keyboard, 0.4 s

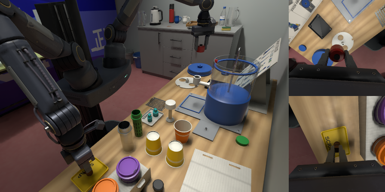R -234 490 319, 1 100 1, 69 0 -72, 11. L 306 292 913, 1 100 0, -100 1 -9, 43. Base. Camera 543, -4 55 83, 100 7 0

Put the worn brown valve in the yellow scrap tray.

R> f7 x10 L> x9
